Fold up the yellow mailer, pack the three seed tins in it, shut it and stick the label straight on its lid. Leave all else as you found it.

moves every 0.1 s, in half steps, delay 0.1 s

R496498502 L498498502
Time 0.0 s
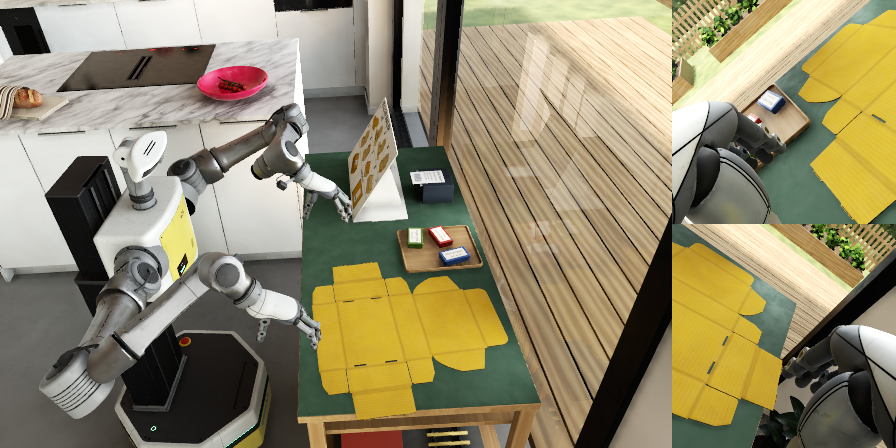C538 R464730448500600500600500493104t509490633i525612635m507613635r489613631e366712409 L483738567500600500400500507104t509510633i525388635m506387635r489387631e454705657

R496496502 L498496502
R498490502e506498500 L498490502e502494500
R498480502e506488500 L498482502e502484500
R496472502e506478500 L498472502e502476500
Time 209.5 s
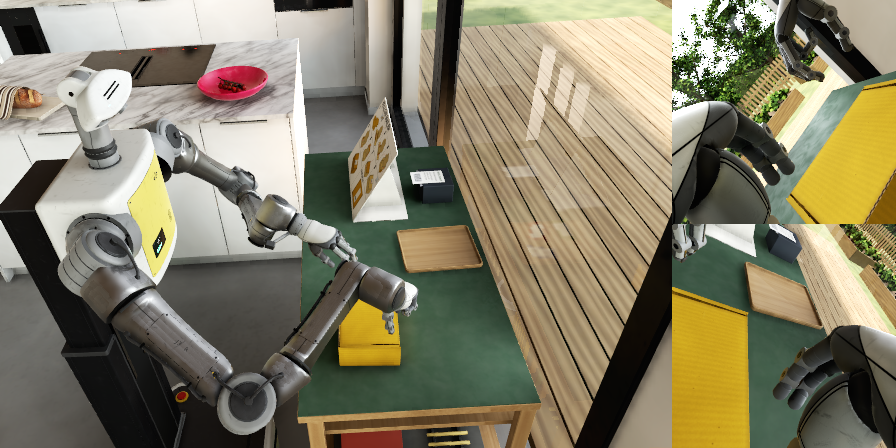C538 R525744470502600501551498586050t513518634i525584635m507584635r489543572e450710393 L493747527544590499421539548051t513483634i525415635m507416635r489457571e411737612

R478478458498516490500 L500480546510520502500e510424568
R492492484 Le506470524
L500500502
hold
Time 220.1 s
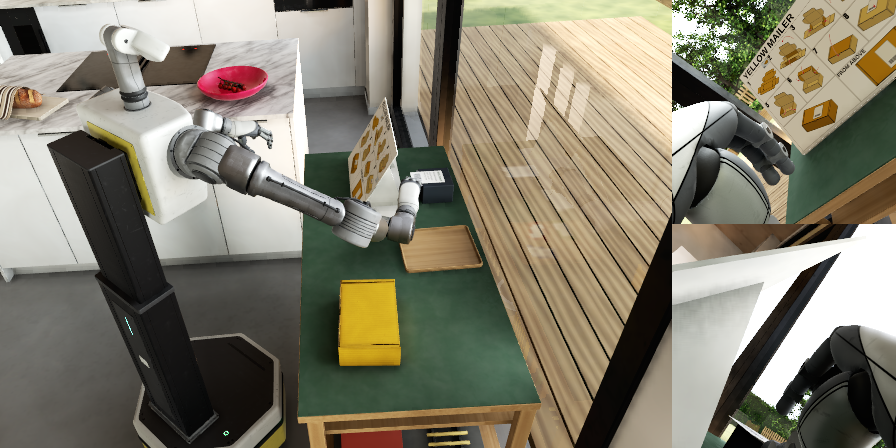C538 R554761631526548584514413546015t515529634i517572635m507547580r489543571e505706516 L422743682528591532408534484051t513483634i525415635m507416635r489457571e300722681

R502504514
R502504514
R501502510
hold
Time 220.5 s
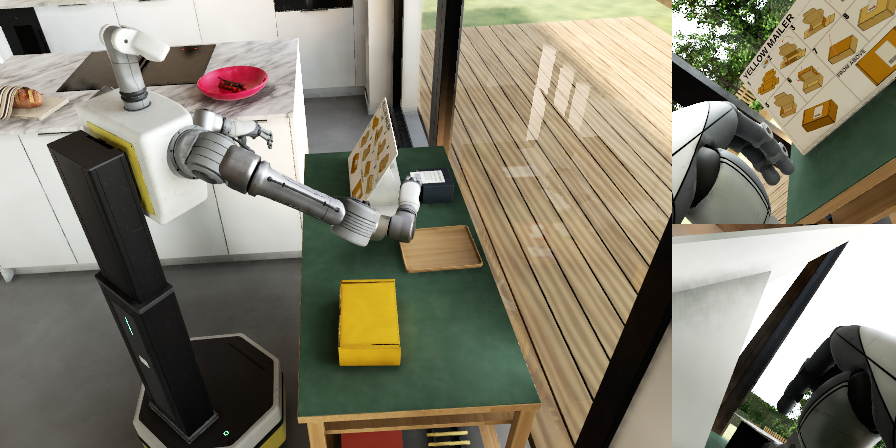C538 R554763634526549584514413546016t515528634i516573635m507548580r489543571e504708520 L422743682528591532408534484051t513483634i525415635m507416635r489457571e300722681

hold
R499498498
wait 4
R499496498
hold
hold
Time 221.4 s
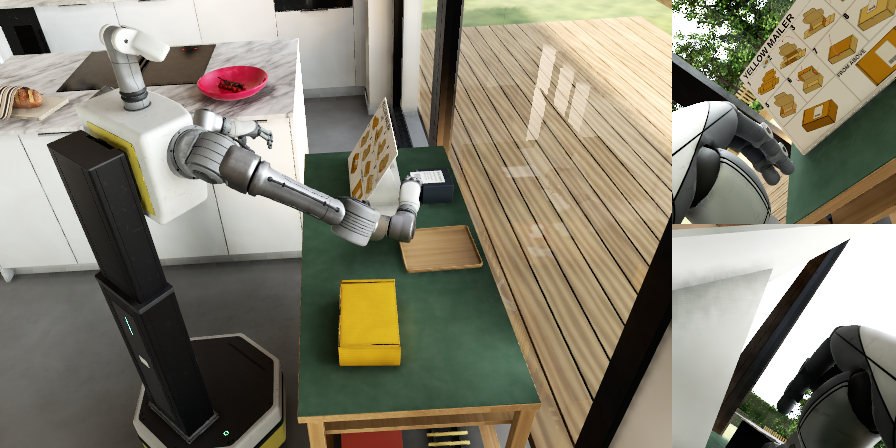C538 R555763634526549584514413546016t515528634i516573635m507548580r489543571e504708521 L422743682528591532408534484051t513483634i525415635m507416635r489457571e300722681

R499498498
hold
R498498504e502508506 Le505506506
R509504532
R519508563
R520506570
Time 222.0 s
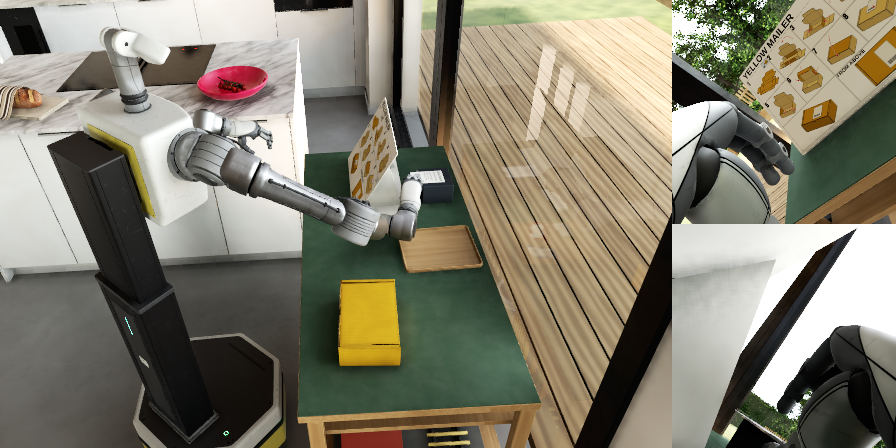C538 R556764639526548584514412546016t515528634i516573635m507548580r489543571e504710523 L422743682528591532408534484051t513483634i525415635m507416635r489457571e300722681

R514506559
R511500543
R506498532 L497498497
R503498516
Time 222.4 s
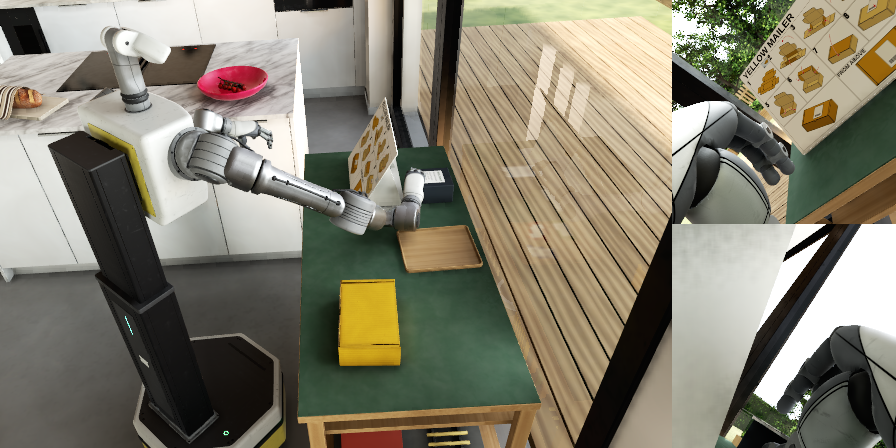C538 R560765650525548584514412546016t515528634i516573635m507548580r489543571e503714538 L422743682528591532408534484051t513483634i525415635m507416635r489457571e300722681

hold
hold
Rt500502500i500498500
Rt501505500i500495500
Ri500495500
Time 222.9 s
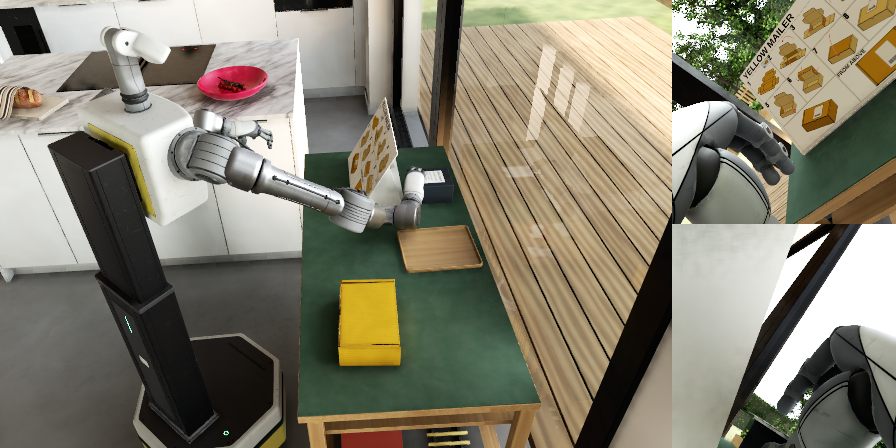C538 R561765652526549584514413546016t515528634i516573635m507548580r489543571e502714541 L422743682528591532408534484051t513483634i525415635m507416635r489457571e300722681

R497498500t501504500i500495500
Rt500503500i500495500
Rt500503500i500494500
Rt501503500i501494500
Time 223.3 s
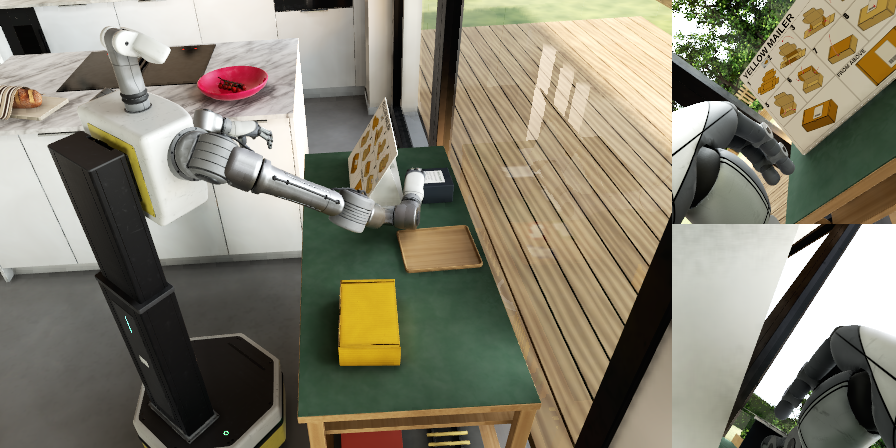C538 R561765652526549584514413546008t516533634i517567636m507548580r489543571e502714541 L422743682528591532408534484051t513483634i525415635m507416635r489457571e300722681

Rt501503500i501494500
Rt501503500i501494500
Rt501503500i501494499
Rt500503500i500496499
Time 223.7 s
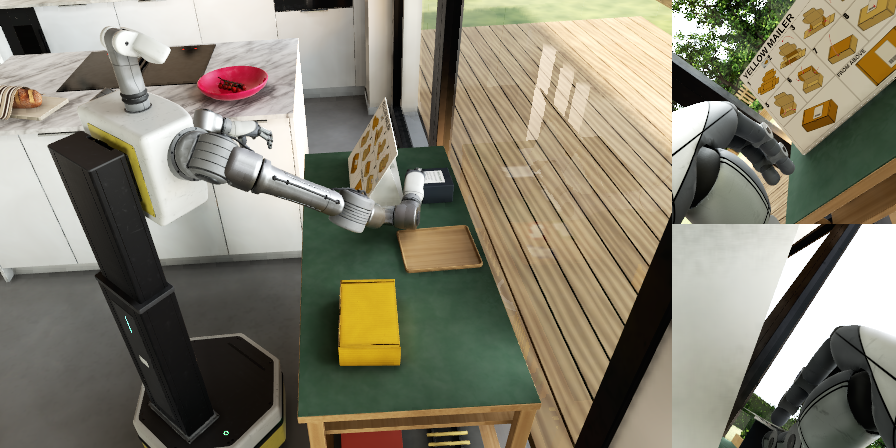C538 R561765652526549584514413546000t516538634i518559636m507548580r489543571e502714541 L422743682528591532408534484051t513483634i525415635m507416635r489457571e300722681

Rt501503501i500499500
Rt501504500
Rt501505500
Rt500504499i501493498
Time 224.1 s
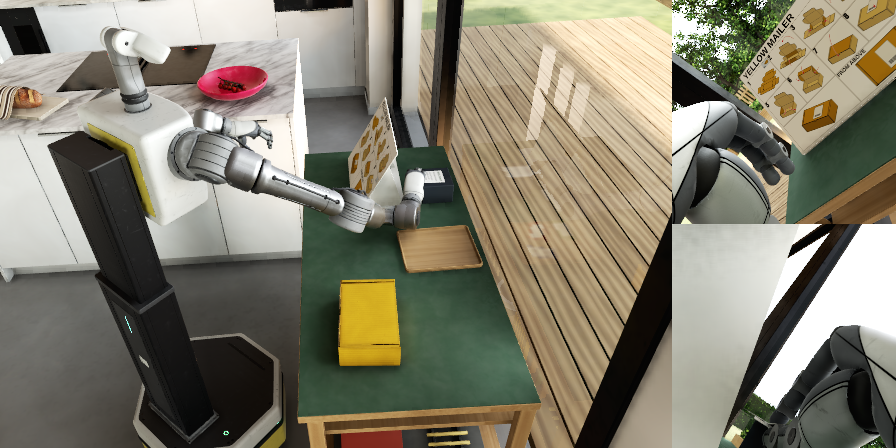C538 R561765652526549584514413546000t517540635i518558636m507548580r489543571e502714541 L422743682528591532408534484051t513483634i525415635m507416635r489457571e300722681

Rt501510496i502486495m500499497r500500498
Rt501516493i503481492r500500497
Rt502518493m500500496r500500497
Rt502518494m500500497r500500497
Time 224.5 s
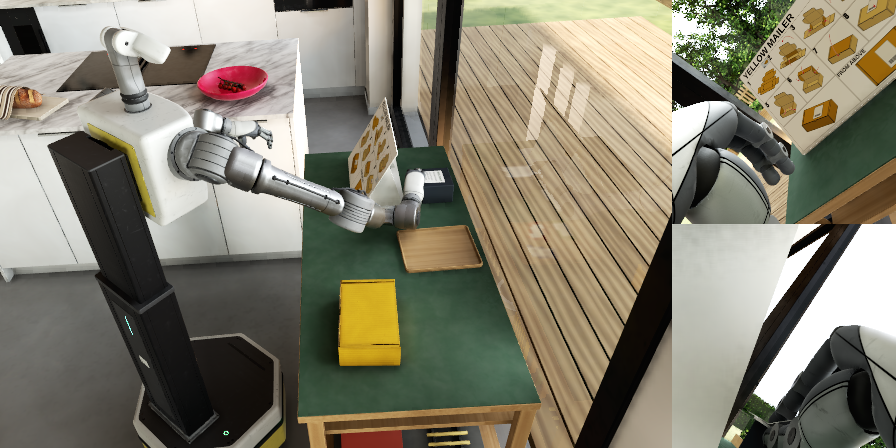C538 R561765652526548584514413546000t517541634i521555636m507547578r489543569e502714541 L422743682528591532408534484051t513483634i525415635m507416635r489457571e300722681

Rt502519493m500500497r500500497
Rt503519493i494485493m500500497r500500497
Rm500500497r500501497
Rt504519493m500500497r500501497
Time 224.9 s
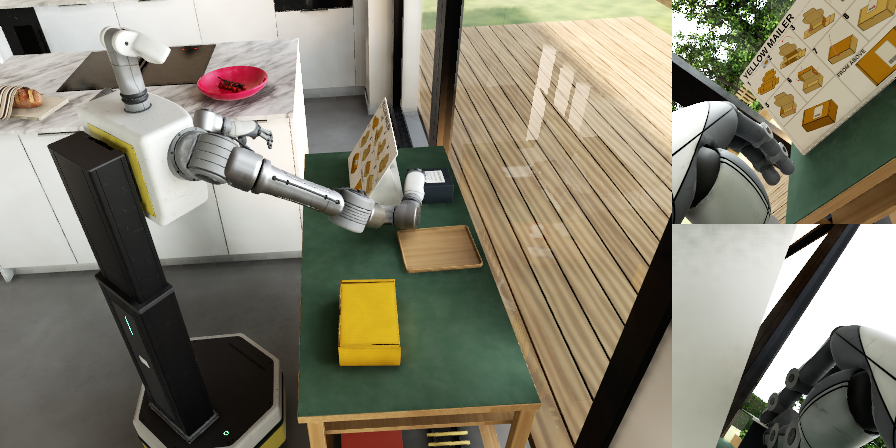C538 R561765652526548584514412546000t517541634i525553635m507547573r489543565e502714541 L422743682528591532408534484051t513483634i525415635m507416635r489457571e300722681

Rt505519493i501486494m500500497r500501497
hold
R499496498t505518493m500501498r500501498
R507476499t505518493i498484493m500501498
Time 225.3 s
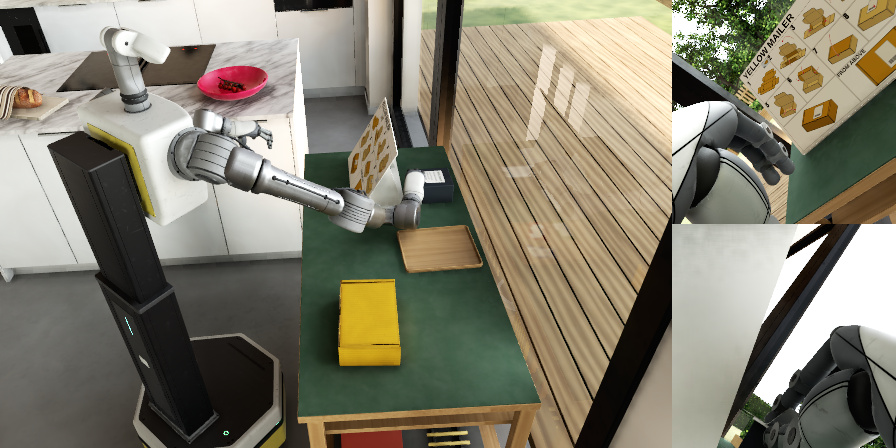C538 R561765652526548584514412546000t517542634i523554635m507547570r489545562e502714541 L422743682528591532408534484051t513483634i525415635m507416635r489457571e300722681

R518452500t505518493m500501498r500502499
R523438499t506518493i499485493e522462495
R526438496t506518493i502489495
R525440495t506517493i502488495
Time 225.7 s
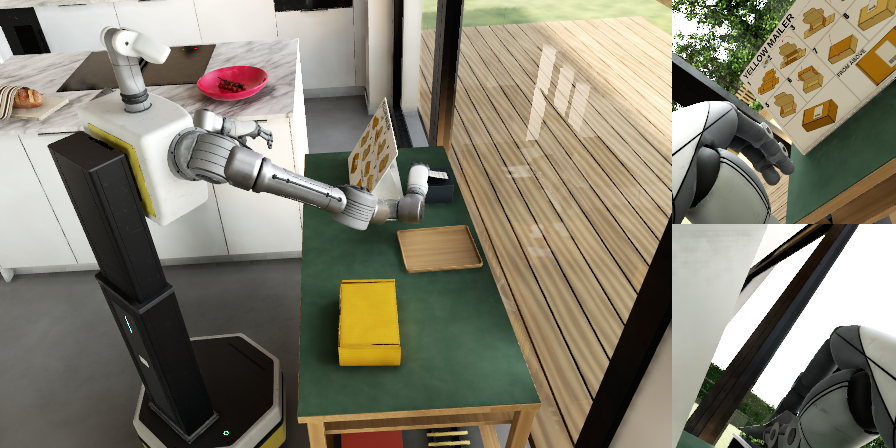C538 R564759652526548584514413546000t517542634i518552635m507548568r489546560e505709539 L422743682528591532408534484051t513483634i525415635m507416635r489457571e300722681

R523440490500498500500t506517493i501486494
R521440485t506517494
R517440477500496500500t506516494
R512446468500496500500t506516494
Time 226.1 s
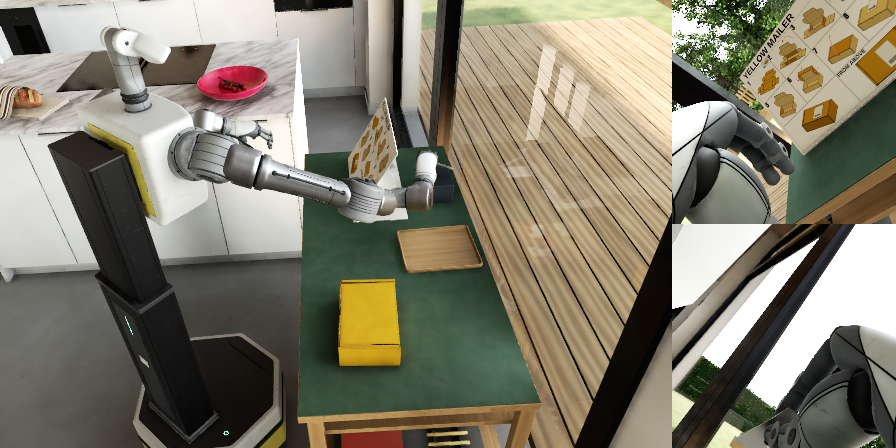C538 R570745651525549584514413547000t517543634i518554635m507548567r489547560e509702535 L422743682528591532408534484051t513483634i525415635m507416635r489457571e300722681

R509450461500494500500t506517494
R502460451501492502500t506517494
R497468444503490500500t506517494e510464468
R495478439502490499500t506516493e507468465
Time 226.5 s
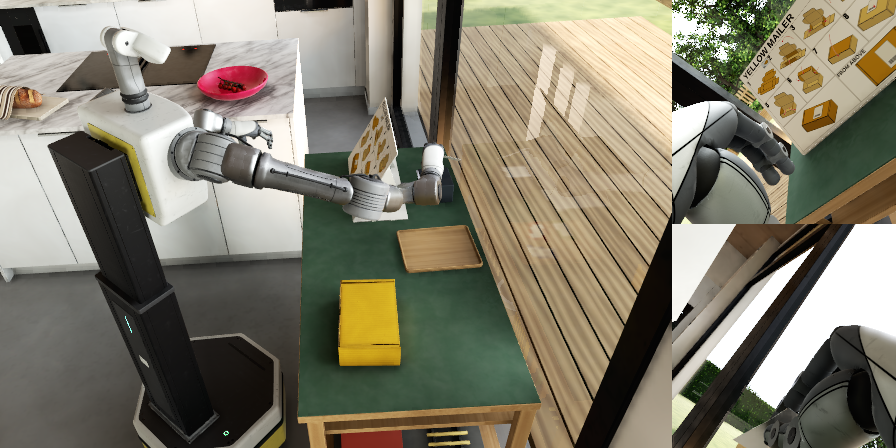C538 R572735643522549585512413547000t517543634i518554635m507548567r489547560e511694527 L422743682528591532408534484051t513483634i525415635m507416635r489457571e300722681

R492482438500490500500t506516493
R491484440500490500500t506516493
R490484442500490500500t506516494
R493490464t506516494
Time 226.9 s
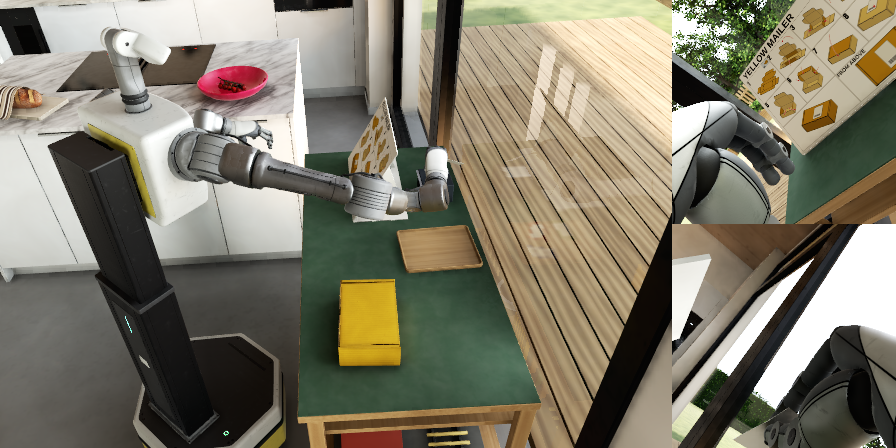C538 R571732631517549586509413548000t517543634i518554635m507548567r489547560e512687517 L422743682528591532408534484051t513483634i525415635m507416635r489457571e300723682

R497496487t506516494
Rt506517494
Rt506517494
Rt506517494
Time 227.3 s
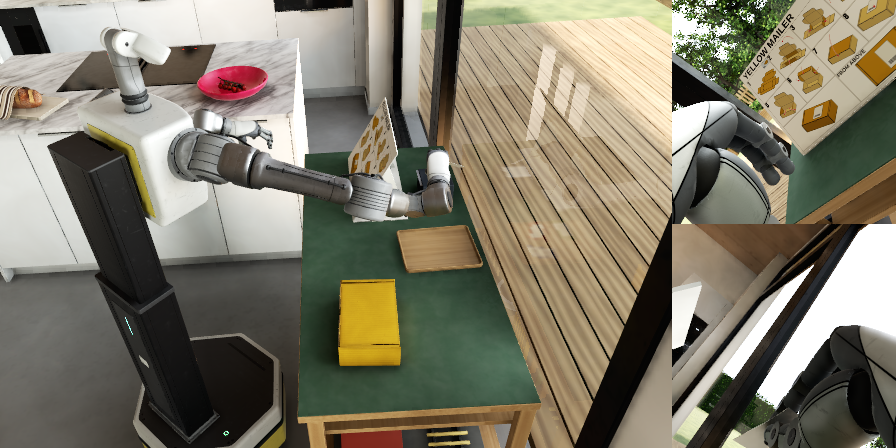C538 R571730625514549586508413548000t517543634i518554635m507548567r489547560e512686514 L422743682528591532408534484051t513483634i525415635m507416635r489457571e300722682

Rt506516494
R494496500t506516493
R494496500t506516493i502486494
Rt506516494
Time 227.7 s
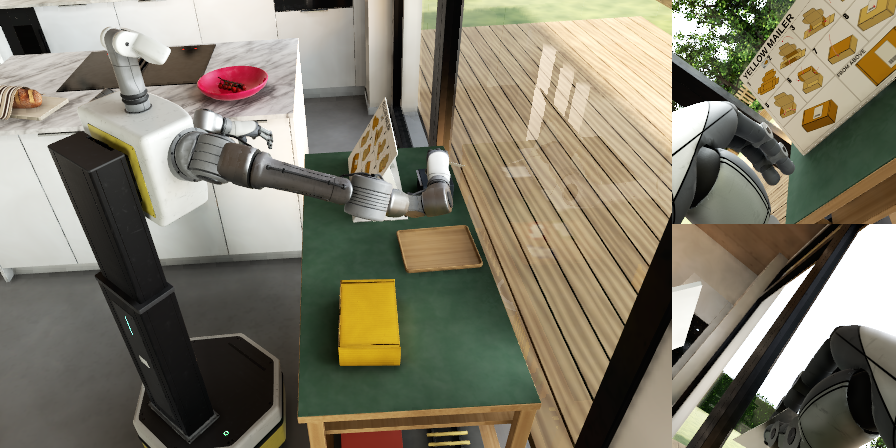C538 R570730625514549586508413548000t517543634i518554635m507548567r489547560e512686514 L422743682528591532408534484051t513483634i525415635m507416635r489457571e300723682

Rt506517494
Rt506517494
Rt506517494
R486496478504498505500t506517494
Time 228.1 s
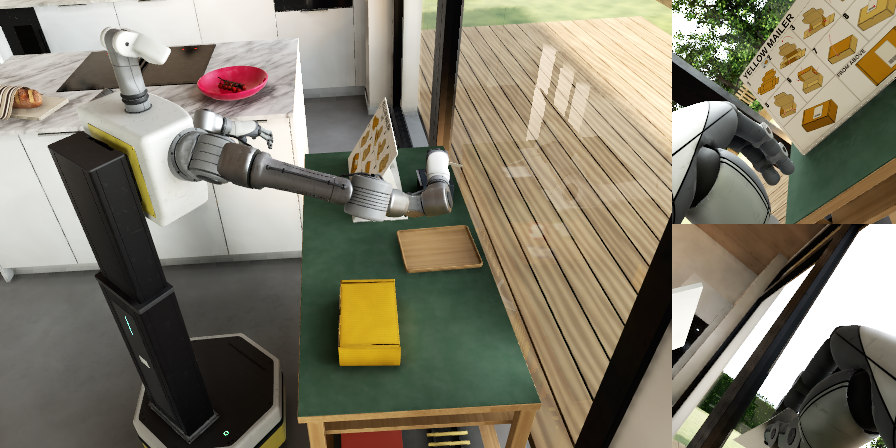C538 R570730625514549586508413548000t517543634i518554635m507548567r489547560e512685514 L422743682528591532408534484051t513483634i525415635m507416635r489457571e300723682

R466492442507496515500t506516494
R451490415511494522500t506516494
R446490406514494525500t506516494e485470436
R445492408515492527500t506516494
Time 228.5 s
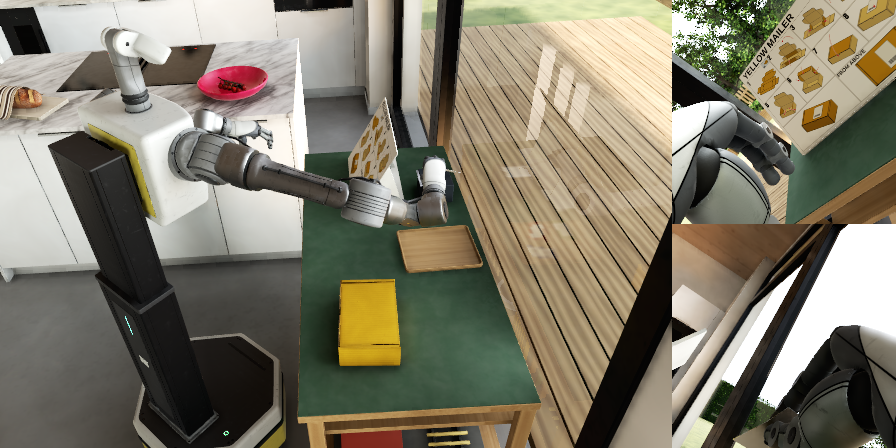C538 R563729612506545589517411543000t517543634i518554635m507548567r489547560e510682505 L422743682528591532408534484051t513483634i525415635m507416635r489457571e300722682

R443492412515492530500t506516494
R437492417515492530500t506516493
R431492422516490531500t506516493
R427492430519490534500t506516494
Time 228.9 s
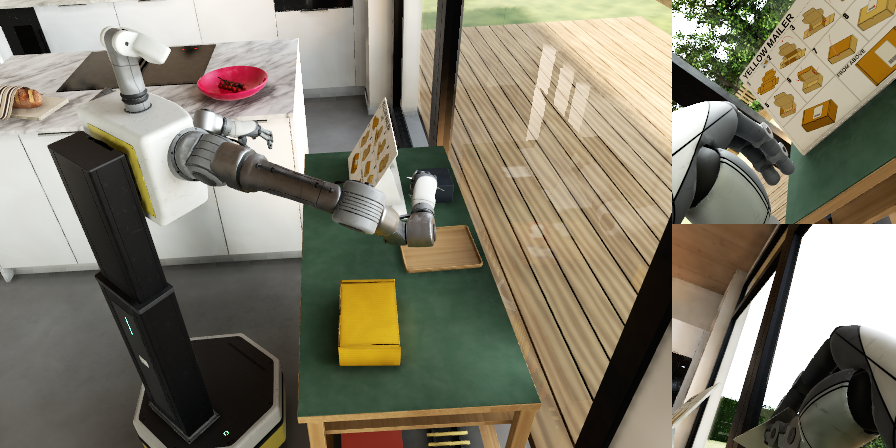C538 R550727594494535593534413535000t517543634i518554635m507548567r489547560e506676491 L422743682528591532408534484051t513483634i525415635m507416635r489457571e300722681

R427492442519490534500t506516494
R426492450519490534500t506516494e488486476
R426492453519490534500t506517494
R425492456519490534500t506517494
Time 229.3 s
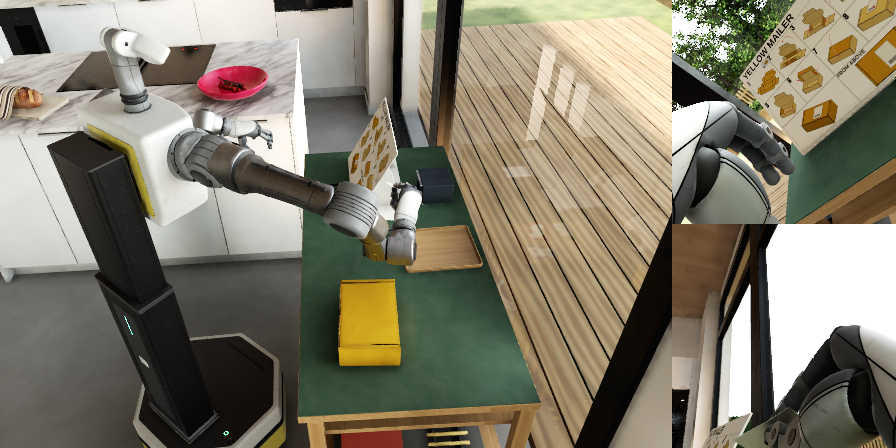C538 R535726581481520596553419527000t517543634i518554635m507548567r489547560e502671483 L422743682528591532408534484051t513483634i525415635m507416635r489457571e300722681

R426494453520490533500t506517494
R440494464516490525500t506516494
R469496482509494513500t506516494
Rt506516494
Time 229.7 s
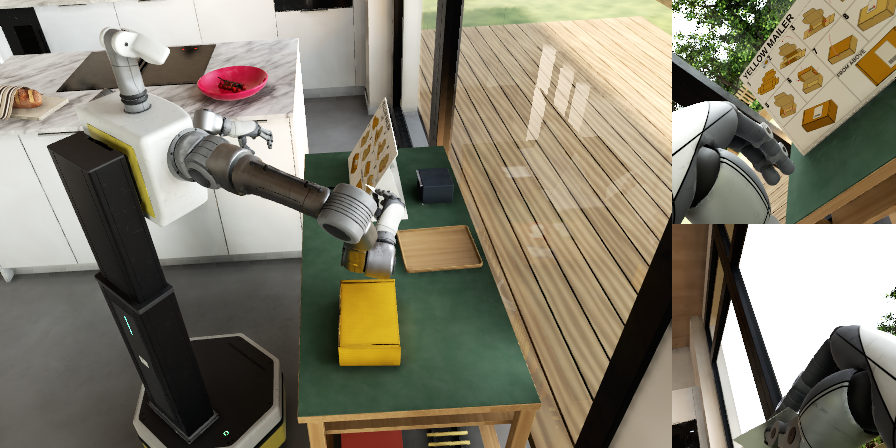C538 R522724573473504596567429521000t517543634i518554635m507548567r489547560e499670479 L422743682528591532408534484051t513483634i525415635m507416635r489457571e300722682

Rt506516494
Rt506516494
Rt506516494
Rt506516494
